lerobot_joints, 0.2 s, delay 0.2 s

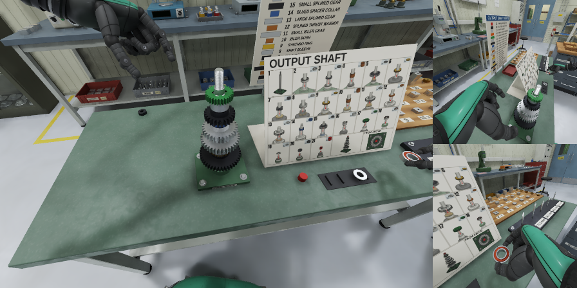R joints 92 107 -95 115 -121 25 -94, 504 -471 70, 44 43 -79, 71 -70 1, 23, tips 15 19 124, 15 71 126, 6 44 64, -10 41 57, -21 41 52. L joints 87 63 -44 102 114 -77 24, 499 166 303, -31 -53 -79, -87 50 1, 47, tips 15 -4 124, 15 -89 125, 7 -44 75, -10 -40 66, -22 -39 59. Torso joints 155. Base. Camera 192 10 431, 66 9 -75, 11 -99 -3
{"right_j1.pos": 91.7, "right_j2.pos": 107.0, "right_j3.pos": -95.2, "right_j4.pos": 115.3, "right_j5.pos": -121.5, "right_j6.pos": 25.0, "right_j7.pos": -93.7, "right_grip.pos": 24, "right_thumb_x.pos": 15.3, "right_thumb_y.pos": 19.3, "right_thumb_z.pos": 124.2, "right_index_x.pos": 15.2, "right_index_y.pos": 70.8, "right_index_z.pos": 125.6, "right_middle_x.pos": 6.2, "right_middle_y.pos": 43.8, "right_middle_z.pos": 63.6, "right_ring_x.pos": -9.6, "right_ring_y.pos": 40.7, "right_ring_z.pos": 57.0, "right_little_x.pos": -21.3, "right_little_y.pos": 40.5, "right_little_z.pos": 51.6, "left_j1.pos": 86.9, "left_j2.pos": 63.1, "left_j3.pos": -44.1, "left_j4.pos": 102.4, "left_j5.pos": 114.5, "left_j6.pos": -77.1, "left_j7.pos": 23.7, "left_grip.pos": 49, "left_thumb_x.pos": 15.3, "left_thumb_y.pos": -4.2, "left_thumb_z.pos": 124.4, "left_index_x.pos": 15.4, "left_index_y.pos": -88.5, "left_index_z.pos": 125.3, "left_middle_x.pos": 6.5, "left_middle_y.pos": -43.9, "left_middle_z.pos": 74.6, "left_ring_x.pos": -10.0, "left_ring_y.pos": -40.1, "left_ring_z.pos": 65.9, "left_little_x.pos": -21.7, "left_little_y.pos": -39.0, "left_little_z.pos": 59.3, "t1.pos": 154.7, "forward.pos": 0.0, "left.pos": 0.0, "turn_left.pos": 0.0}

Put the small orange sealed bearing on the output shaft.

{"right_j1.pos": 89.4, "right_j2.pos": 106.7, "right_j3.pos": -84.2, "right_j4.pos": 123.0, "right_j5.pos": -102.6, "right_j6.pos": 30.1, "right_j7.pos": -113.0, "right_grip.pos": 8, "right_thumb_x.pos": 17.7, "right_thumb_y.pos": 38.4, "right_thumb_z.pos": 120.2, "right_index_x.pos": 17.6, "right_index_y.pos": 53.3, "right_index_z.pos": 120.2, "right_middle_x.pos": 6.2, "right_middle_y.pos": 44.5, "right_middle_z.pos": 63.2, "right_ring_x.pos": -10.1, "right_ring_y.pos": 43.1, "right_ring_z.pos": 55.8, "right_little_x.pos": -21.3, "right_little_y.pos": 41.5, "right_little_z.pos": 50.6, "left_j1.pos": 87.3, "left_j2.pos": 63.0, "left_j3.pos": -43.9, "left_j4.pos": 102.4, "left_j5.pos": 114.5, "left_j6.pos": -77.4, "left_j7.pos": 24.0, "left_grip.pos": 49, "left_thumb_x.pos": 15.3, "left_thumb_y.pos": -4.3, "left_thumb_z.pos": 124.4, "left_index_x.pos": 15.5, "left_index_y.pos": -88.7, "left_index_z.pos": 125.3, "left_middle_x.pos": 6.5, "left_middle_y.pos": -43.9, "left_middle_z.pos": 74.7, "left_ring_x.pos": -10.2, "left_ring_y.pos": -40.4, "left_ring_z.pos": 65.7, "left_little_x.pos": -21.2, "left_little_y.pos": -39.4, "left_little_z.pos": 59.1, "t1.pos": 152.1, "forward.pos": 0.0, "left.pos": 0.1, "turn_left.pos": 0.0}
